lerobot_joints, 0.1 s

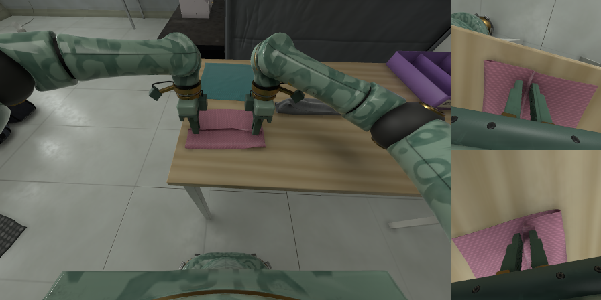R joints 90 24 -71 91 127 -130 23, 545 -98 21, -12 2 -99, -99 3 12, 14. L joints 113 23 -104 89 131 -98 2, 552 95 20, -11 0 -99, 99 -2 -11, 14. Torso joints 164. Base. Head 0 57. Camera 220 0 400, 54 0 -84, 0 -100 0
{"right_j1.pos": 89.7, "right_j2.pos": 23.6, "right_j3.pos": -70.6, "right_j4.pos": 90.7, "right_j5.pos": 127.4, "right_j6.pos": -130.2, "right_j7.pos": 23.2, "right_grip.pos": 12, "left_j1.pos": 113.0, "left_j2.pos": 23.0, "left_j3.pos": -103.5, "left_j4.pos": 88.5, "left_j5.pos": 131.0, "left_j6.pos": -98.1, "left_j7.pos": 2.1, "left_grip.pos": 12, "t1.pos": 163.7, "forward.pos": 0.0, "left.pos": 0.0, "turn_left.pos": 0.0, "pan.pos": -0.1, "tilt.pos": 57.2}

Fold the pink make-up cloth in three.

{"right_j1.pos": 89.0, "right_j2.pos": 24.0, "right_j3.pos": -70.0, "right_j4.pos": 92.9, "right_j5.pos": 122.7, "right_j6.pos": -129.3, "right_j7.pos": 23.3, "right_grip.pos": 12, "left_j1.pos": 113.1, "left_j2.pos": 23.8, "left_j3.pos": -103.4, "left_j4.pos": 90.9, "left_j5.pos": 126.0, "left_j6.pos": -95.7, "left_j7.pos": 3.4, "left_grip.pos": 12, "t1.pos": 163.7, "forward.pos": 0.0, "left.pos": 0.0, "turn_left.pos": 0.0, "pan.pos": -0.3, "tilt.pos": 57.2}
